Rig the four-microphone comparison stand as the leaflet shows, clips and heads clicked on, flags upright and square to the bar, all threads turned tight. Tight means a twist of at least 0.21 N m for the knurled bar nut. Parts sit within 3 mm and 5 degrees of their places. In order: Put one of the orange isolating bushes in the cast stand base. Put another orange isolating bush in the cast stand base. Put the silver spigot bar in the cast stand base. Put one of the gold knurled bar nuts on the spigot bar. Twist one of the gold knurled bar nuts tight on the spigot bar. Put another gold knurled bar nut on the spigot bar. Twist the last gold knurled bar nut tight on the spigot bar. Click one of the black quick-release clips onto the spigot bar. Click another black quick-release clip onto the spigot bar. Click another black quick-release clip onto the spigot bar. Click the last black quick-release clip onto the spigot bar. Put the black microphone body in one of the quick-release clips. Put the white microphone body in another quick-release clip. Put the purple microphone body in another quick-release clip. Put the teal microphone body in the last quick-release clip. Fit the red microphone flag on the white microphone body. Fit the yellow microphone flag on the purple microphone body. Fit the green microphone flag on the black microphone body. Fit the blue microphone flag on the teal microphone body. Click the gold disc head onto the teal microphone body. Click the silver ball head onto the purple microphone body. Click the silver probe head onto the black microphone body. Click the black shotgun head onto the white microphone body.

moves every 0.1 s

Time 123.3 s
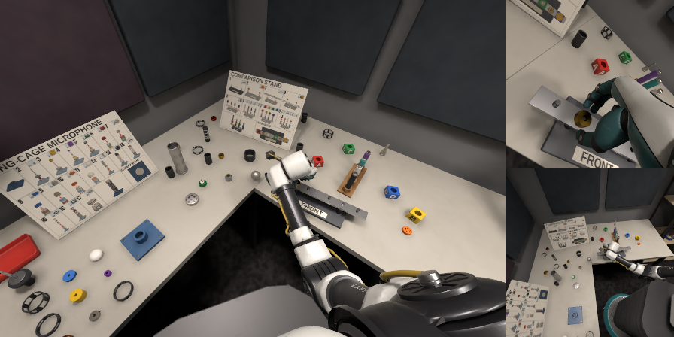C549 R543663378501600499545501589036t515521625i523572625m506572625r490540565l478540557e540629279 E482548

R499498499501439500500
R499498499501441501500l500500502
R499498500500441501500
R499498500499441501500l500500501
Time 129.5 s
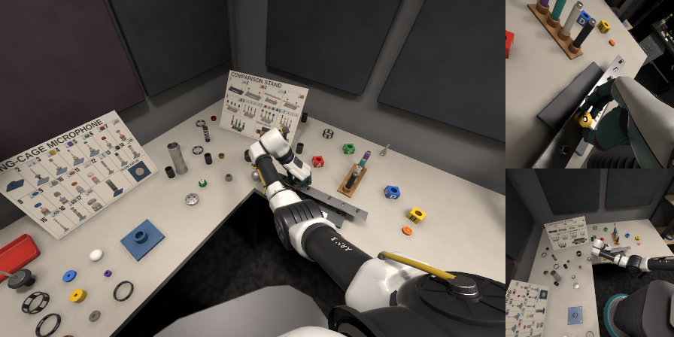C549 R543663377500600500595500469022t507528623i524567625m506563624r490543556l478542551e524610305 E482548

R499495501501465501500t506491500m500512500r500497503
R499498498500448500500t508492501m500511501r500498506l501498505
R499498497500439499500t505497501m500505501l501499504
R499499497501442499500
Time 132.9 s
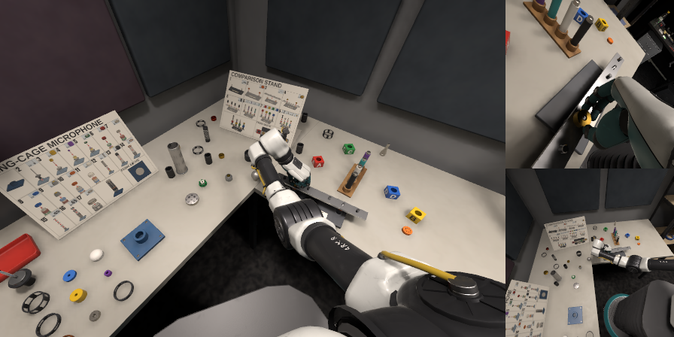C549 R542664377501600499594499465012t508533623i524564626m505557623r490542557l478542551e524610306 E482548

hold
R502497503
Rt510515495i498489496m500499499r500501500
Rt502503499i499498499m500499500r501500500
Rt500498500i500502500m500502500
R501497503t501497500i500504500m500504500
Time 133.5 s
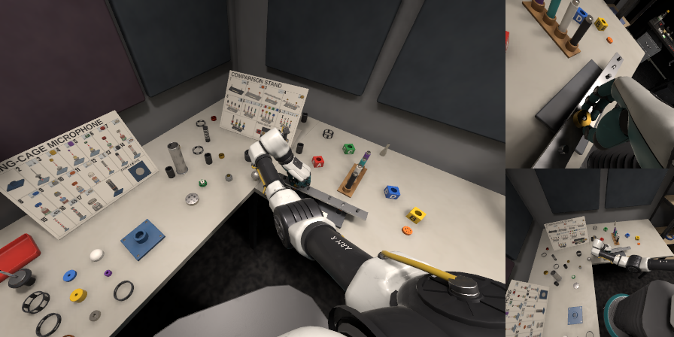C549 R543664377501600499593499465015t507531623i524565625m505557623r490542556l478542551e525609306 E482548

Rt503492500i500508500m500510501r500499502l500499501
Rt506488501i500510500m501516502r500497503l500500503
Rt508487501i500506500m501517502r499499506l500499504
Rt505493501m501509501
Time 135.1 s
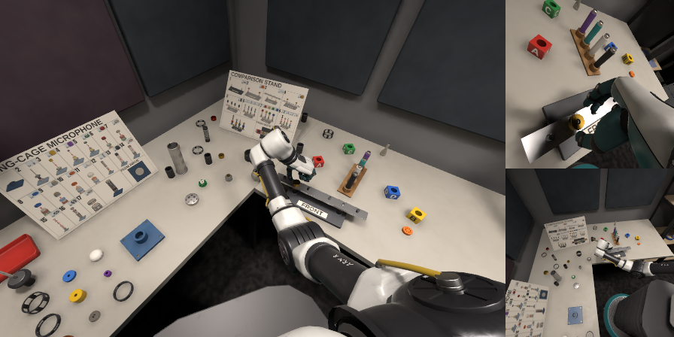C549 R543657377500600500599500516040t515519624i524575626m507574625r490540566l479539560e527619296 E482548

R499498499501453500500
R500498499501452500500
R500499499500453500500
R500498499500453499500
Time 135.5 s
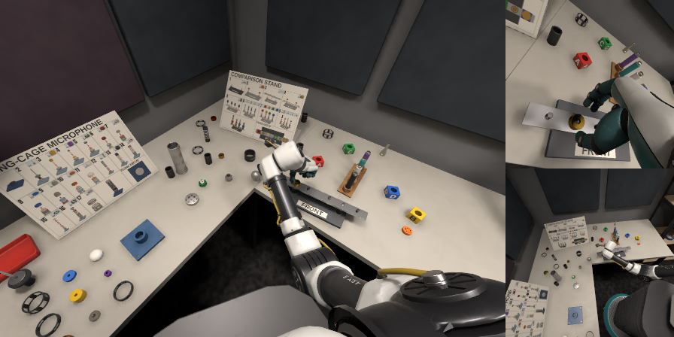C549 R543657378500600499570501571040t515519624i524575626m507574625r490540566l479539560e534627284 E482548

R499498499501460500500
R499498499501476500500
hold
hold
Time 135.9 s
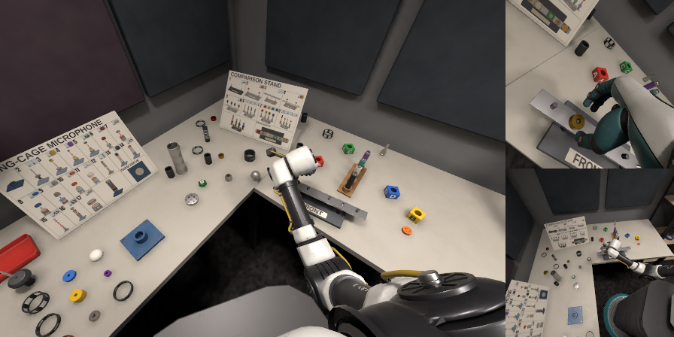C549 R542657378500600500547500588040t515519624i524575626m507574625r490540566l479539560e541629279 E482548

R499498499500500500500
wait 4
R500499499
hold
hold
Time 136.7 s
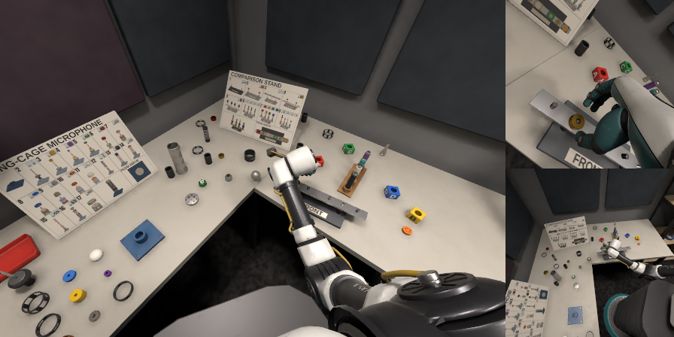C549 R543657378500600500547500588040t515519624i524575626m507574625r490540566l479539560e541629279 E482548

hold
R500492499t500498500i499502500m499502500
R499486499
R499482500
R499485499m500501500
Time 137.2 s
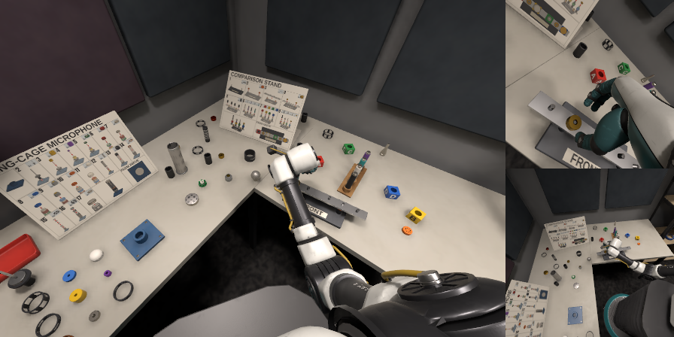C549 R543653378500600500547500588044t515518624i523576626m506576625r490540566l479539560e541629280 E482548

R499490499
hold
hold
hold
B502499502
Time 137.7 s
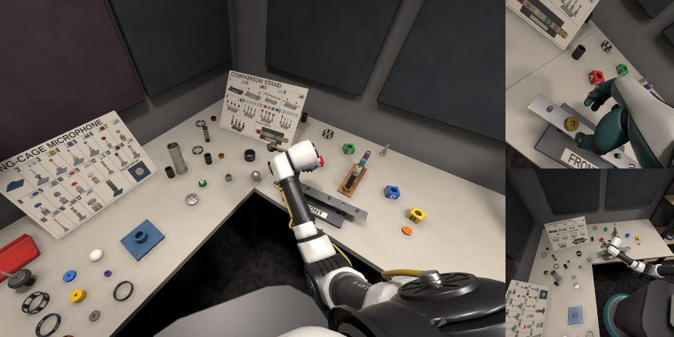C549 R543651378500600500547500588044t515517624i523577626m506576625r490540566l479539560e541629280 E482548

B510497508
B520494516
B531491524
B538489530
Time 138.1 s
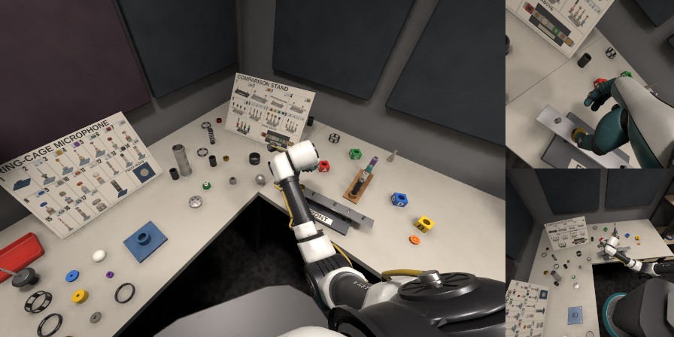C548 R543651379500600500547500588044t515517624i523576625m506576625r490540566l479539560e541629283 E482548

R499500503 B544488535
B545488536
B544488535
B539489532
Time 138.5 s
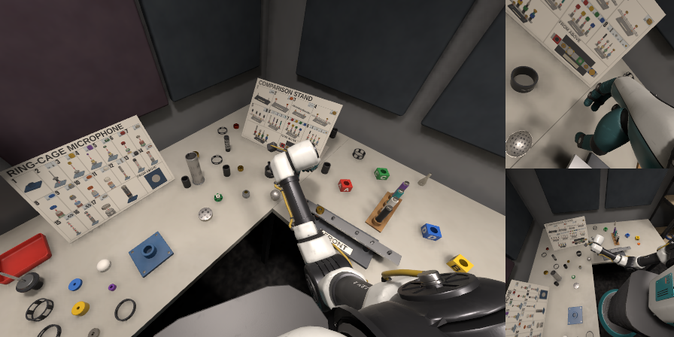C549 R542651377500600500547500588044t515517624i523577625m506576625r490540566l479539560e541629280 E482548

B531491526
B522494518
B511497508
hold
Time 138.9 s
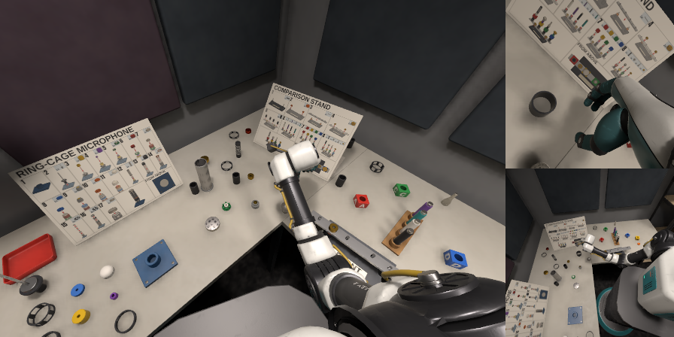C549 R543651376500600500547500588044t515517624i523577625m506576625r490540566l479539560e541629278 E482548

hold
hold
hold
hold
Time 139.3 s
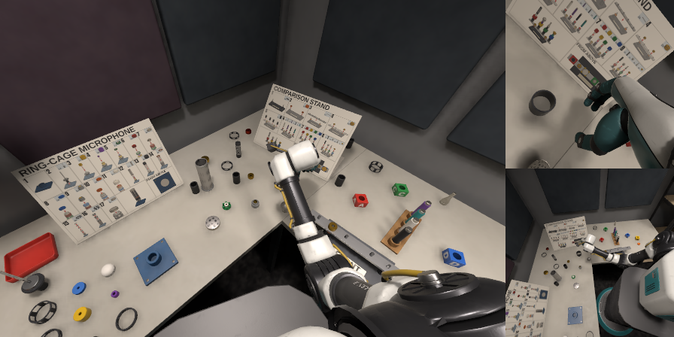C548 R543651378500600500547500588044t515517624i523577625m506576625r490540566l479539560e541629281 E482548

hold
hold
hold
R497483499500499500500
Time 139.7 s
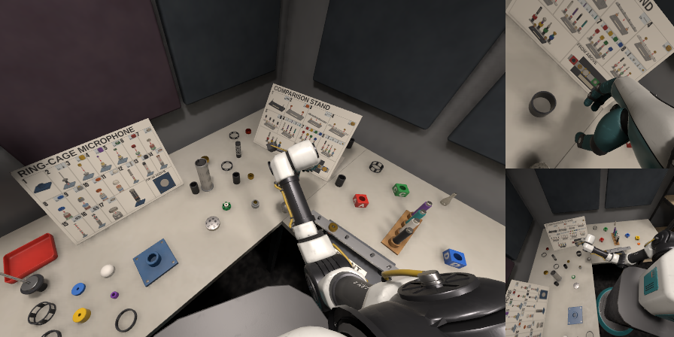C549 R543651377500600500547500588044t515517624i523577625m506576625r490540566l479539560e541629280 E482548

R492468502500496500500
R482459509501491500500
R472462513500485500500
R464472517500482500500
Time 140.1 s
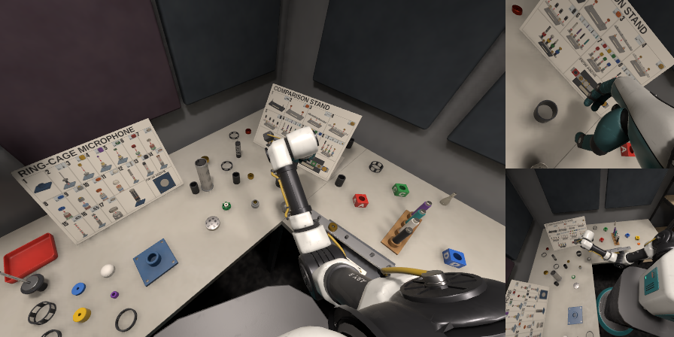C549 R537639380500600500537500593044t515517624i523577625m506576625r490540566l479539560e537626286 E482548

R461482518500480500500
R461492518500480500500
R461496517500479500500
R462498517500480500500
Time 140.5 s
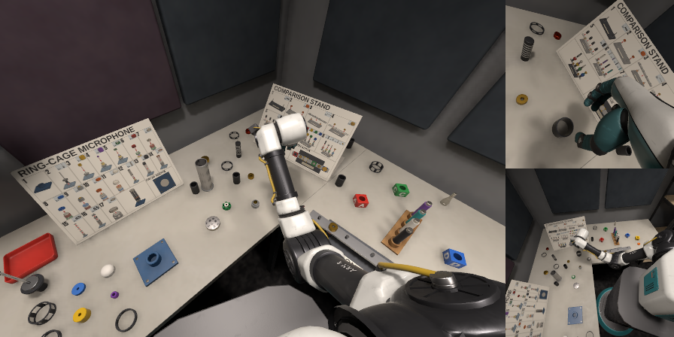C549 R523635388500600500512500599044t515517624i523577625m506576625r490540566l479539560e529621293 E482548

R462499517501480500500
R461503518501480501500
R462509517501480501500
R463519517500481500500
